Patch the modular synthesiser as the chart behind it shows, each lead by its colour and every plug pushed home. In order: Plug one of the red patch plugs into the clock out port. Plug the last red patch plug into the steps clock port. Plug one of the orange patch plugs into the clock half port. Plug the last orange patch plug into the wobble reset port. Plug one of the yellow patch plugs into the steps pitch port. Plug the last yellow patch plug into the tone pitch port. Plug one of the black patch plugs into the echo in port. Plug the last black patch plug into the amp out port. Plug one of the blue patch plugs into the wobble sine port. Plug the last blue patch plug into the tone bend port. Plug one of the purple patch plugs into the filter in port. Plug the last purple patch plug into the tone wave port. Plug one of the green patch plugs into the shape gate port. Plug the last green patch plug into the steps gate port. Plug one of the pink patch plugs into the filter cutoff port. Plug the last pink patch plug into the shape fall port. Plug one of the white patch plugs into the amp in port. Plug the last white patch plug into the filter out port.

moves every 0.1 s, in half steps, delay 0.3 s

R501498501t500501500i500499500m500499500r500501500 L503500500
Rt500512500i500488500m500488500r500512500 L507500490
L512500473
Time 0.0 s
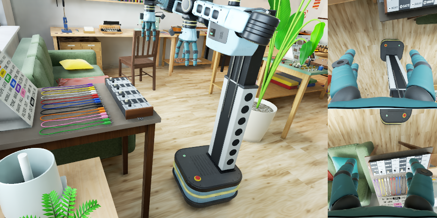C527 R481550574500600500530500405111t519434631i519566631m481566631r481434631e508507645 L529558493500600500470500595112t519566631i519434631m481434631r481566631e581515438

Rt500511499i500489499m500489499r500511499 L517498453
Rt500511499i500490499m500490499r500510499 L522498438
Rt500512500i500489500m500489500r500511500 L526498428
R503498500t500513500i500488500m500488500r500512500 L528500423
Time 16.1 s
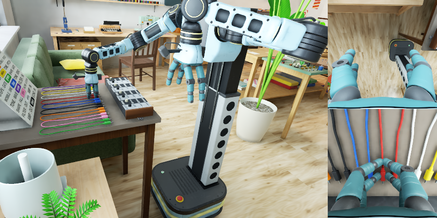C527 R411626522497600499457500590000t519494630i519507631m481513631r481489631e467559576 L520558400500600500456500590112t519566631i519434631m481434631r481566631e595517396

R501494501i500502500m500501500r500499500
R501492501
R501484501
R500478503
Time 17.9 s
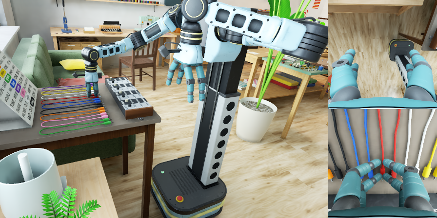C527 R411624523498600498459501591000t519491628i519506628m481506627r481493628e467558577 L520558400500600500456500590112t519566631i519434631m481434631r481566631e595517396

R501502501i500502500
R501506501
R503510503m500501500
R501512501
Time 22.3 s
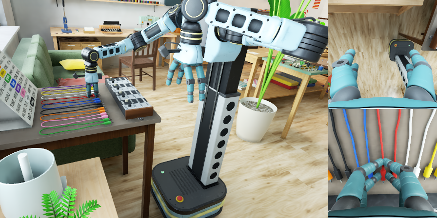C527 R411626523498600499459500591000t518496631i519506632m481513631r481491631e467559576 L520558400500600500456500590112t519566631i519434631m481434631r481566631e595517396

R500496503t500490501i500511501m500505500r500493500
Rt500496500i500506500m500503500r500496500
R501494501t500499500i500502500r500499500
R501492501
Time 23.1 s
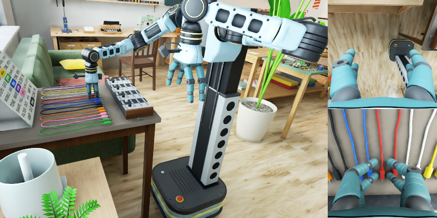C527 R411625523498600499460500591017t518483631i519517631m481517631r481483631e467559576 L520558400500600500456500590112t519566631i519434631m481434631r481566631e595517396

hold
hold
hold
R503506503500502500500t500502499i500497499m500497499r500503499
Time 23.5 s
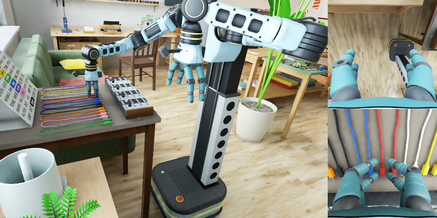C527 R411623523498600499460500591017t518483631i519517631m481517631r481483631e467559577 L520558400500600500456500590112t519566631i519434631m481434631r481566631e595517396

R504512504t500508497i500487495m500487495r500513495
R504512504501502499500t500503499i500495498m500495498r500505498
Rt500509497i500486495m500486495r500514495
R501502501t500500501i500500501m500499501r500500501
Rt500496502i500507503m500507503r500493503
hold
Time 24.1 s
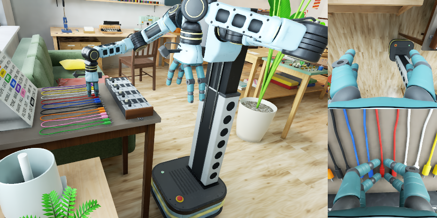C527 R411624523498600499460500592005t518488629i519509628m481510628r481491628e467559577 L520558400500600500456500590112t519566631i519434631m481434631r481566631e595517396

hold
R501502501
R501506501i500501501
R501510501
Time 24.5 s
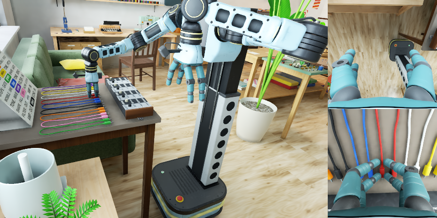C527 R412625523499600500461500592009t518487630i519512630m481512630r481488630e467559576 L520558400500600500456500590112t519566631i519434631m481434631r481566631e595517396

R501514501
R503514503
R503514503
R502514504
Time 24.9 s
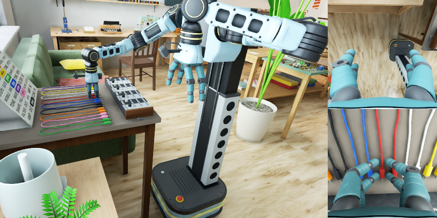C527 R411625523499600500461500592013t518485631i519515631m481515631r481485631e467559576 L520558400500600500456500590112t519566631i519434631m481434631r481566631e595517396

R501498501
hold
Rm500500501r500499501
hold
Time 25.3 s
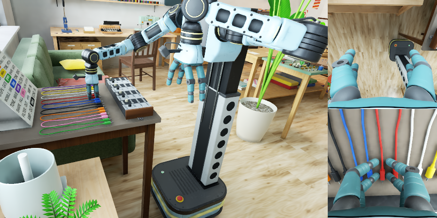C527 R412627523498600500460500592013t518485631i519515631m481515631r481485630e467560575 L520558400500600500456500590112t519566631i519434631m481434631r481566631e595517396

hold
hold
R502510504
R502518504t500504501i500495500m500494500r500505500
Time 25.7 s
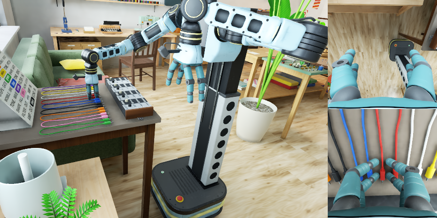C527 R411627523499600500460500592013t518485631i519515631m481515631r481485631e467560575 L520558400500600500456500590112t519566631i519434631m481434631r481566631e595517396

R503520506
R502522504t500505500i500494500
Rt500506500i500494500m500494500r500506500
Rt500506500i500494500
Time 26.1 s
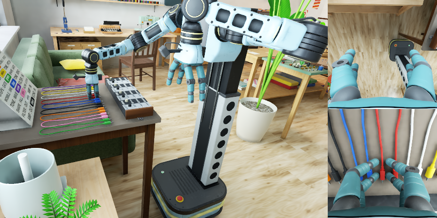C527 R412627523498600500461500592012t518486631i519514631m481515631r481484631e467560575 L521557400500600500456500590112t519566631i519434631m481434631r481566631e595517396

R502524504499500501500t500506500i500494500m500494500
R502524504t500507499i500493499m500493499r500506499
Rt500507499i500492499m500498499r500501499
Rt500508496i500489495m500490496r500509496
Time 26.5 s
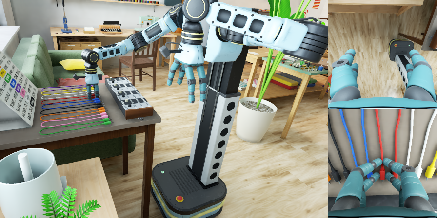C527 R412627523499600500461500592000t518492632i519508632m481513632r481486632e467559574 L521558400500600500456500590112t519566631i519434631m481434631r481566631e595517396

Rt500516492i500477488m500477490r500521490
R502522504t500523486i500467478m500468481r500531482
R502510504t500524486i500466477m500467480r500532481
R500496503
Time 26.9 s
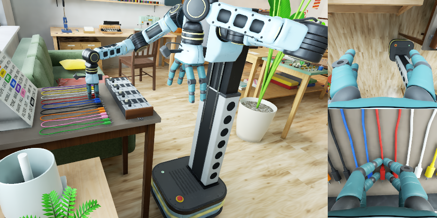C527 R412626523497600499460500592000t518493633i519508633m481513632r481488631e467560575 L521558400499600500456500590112t519566631i519434631m481434631r481566631e595517396

R503476503
R503458503
R503458503
hold
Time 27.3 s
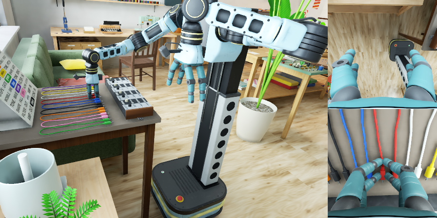C527 R412627523498600500460500592000t519494632i519507632m481511631r481490631e467560576 L520558400500600500456500590112t519566631i519434631m481434631r481566631e595517396

hold
R501498501
hold
hold
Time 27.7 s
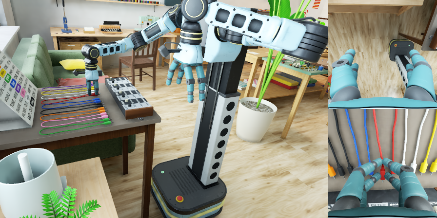C527 R412621523498600499461500592000t519494632i519507632m481511631r481490631e467559578 L520557400500600500456500590112t519566631i519434631m481434631r481566631e595517396

R501476501
R504454501496500502500
R511428497481498512500
R522420494464496524500
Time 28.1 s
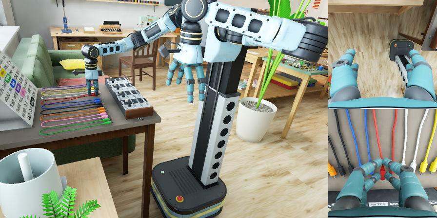C527 R412621523498600499461500592000t519494632i519507632m481511631r481490631e467559578 L520558400500600500456500590112t519566631i519434631m481434631r481566631e595517396

R532422492450494530500e540496613
R539430490443490529500
R543440489440486529500
R543446486439482528500
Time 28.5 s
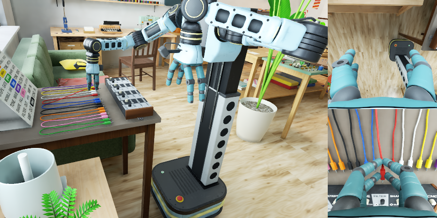C527 R413611522492599491460505591000t519494632i519507632m481511631r481490631e468558585 L520558400500600500456500590112t519566631i519434631m481434631r481566631e595517396

R545454484440478529500
R546458483442476530500
R549464480443474535500
R553468478443472537500
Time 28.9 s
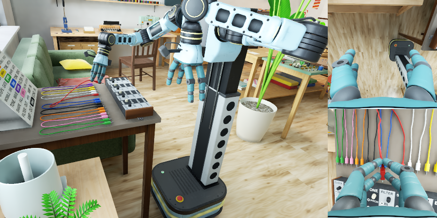C527 R419600520477588459451526583000t519494632i519507632m481511631r481490631e477556604 L520557401500600500456500590112t519566631i519434631m481434631r481566631e595517396

R560474474446470543500
R564478472449472549500
R567482469457480555500
R568486468464488557500e548526510
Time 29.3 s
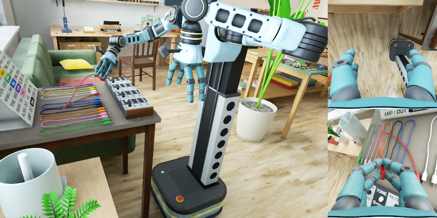C527 R427594515471565430434539564000t519494632i519507632m481511631r481490631e487552616 L520558401500600500456500590112t519566631i519434631m481434631r481566631e595517396

R571488462470500559500e531522502
R574494462477512557500e515520495
R574498462481526556500
R575502460485536551500
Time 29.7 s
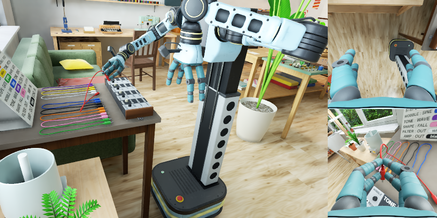C527 R437590510468536412415531544000t519494632i519507632m481511631r481490631e494551621 L520558400500600500456500590112t519566631i519434631m481434631r481566631e595517396

R576502459486546544500
R576500456491552530500
R576500453496556516500
R573500451499558507500
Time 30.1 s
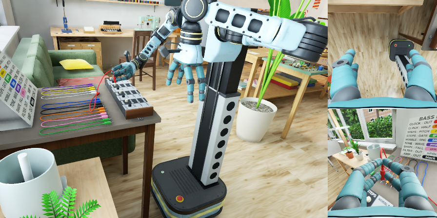C527 R449589503450511414414509551000t519494632i519507632m481511631r481490631e498557619 L520558400500600500456500590112t519566631i519434631m481434631r481566631e595517396

R574504446500556503500
R580504443500552500500
R581506442500542500500
R575508449499526499500
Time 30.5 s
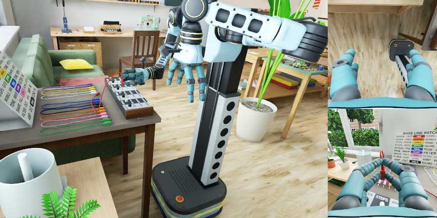C527 R461589496425500433433500575000t519494632i519507632m481511631r481490631e516575606 L520557400500600500456500590112t519566631i519434631m481434631r481566631e595517396

R558512461500512500500
R533510479
R515506492
hold
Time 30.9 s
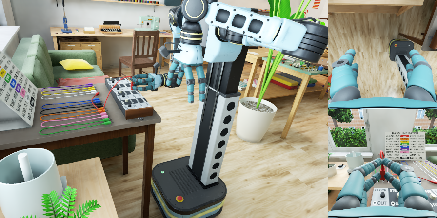C527 R474590486411500455455500589000t519494632i519507632m481511631r481490631e532584587 L520558400500600500456500590112t519566631i519434631m481434631r481566631e595517396

hold
hold
R500502503
R500520503
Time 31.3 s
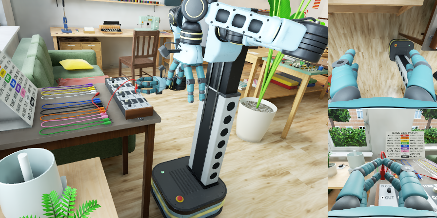C527 R478591484410500457457500590000t519494632i519507632m481511631r481490631e535585583 L520558400500600500457500590112t519566631i519434631m481434631r481566631e595517396

R500540503497500500500
R500554503e481504494
R500558503
R502552504
